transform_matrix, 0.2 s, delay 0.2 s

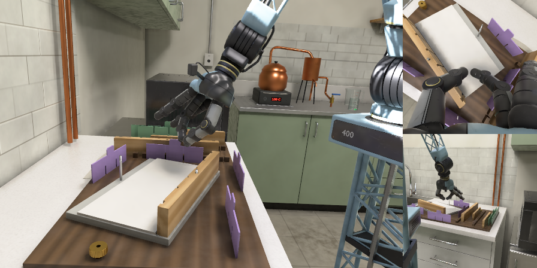R 592 -185 133, 54 2 -84, 14 -99 7, 4, tips 0 -16 174, 30 118 163, 0 11 176, -30 122 159. Camera 865 461 331, -42 -87 -26, -90 42 6
matrix: 0.827 0.142 0.544 0.592 0.156 -0.988 0.020 -0.185 0.540 0.069 -0.839 0.133; gripper: 0.004; thumb: 0.000 -0.016 0.174; index: 0.030 0.118 0.163; middle: 0.000 0.011 0.176; ring: -0.030 0.122 0.159

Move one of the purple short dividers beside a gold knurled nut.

matrix: 0.824 -0.171 0.541 0.580 -0.097 -0.982 -0.162 -0.245 0.559 0.080 -0.826 0.133; gripper: 0.014; thumb: 0.000 -0.020 0.176; index: 0.030 0.126 0.156; middle: 0.000 0.018 0.178; ring: -0.030 0.124 0.157
